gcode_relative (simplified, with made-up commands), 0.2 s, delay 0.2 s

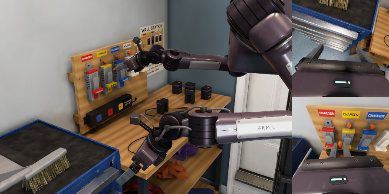R 643 -245 342, 91 -15 -39, -12 -99 9, 16. L 364 303 218, 65 -1 -76, 0 -100 1, 110. Base. Camera 68 941 719, 33 -87 -37, -94 -34 -3

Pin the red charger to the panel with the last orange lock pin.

T1 G91 G1 X30.4 Y16.4 Z-2.1 A0.3 B-7.9 C-2.2 S0.2
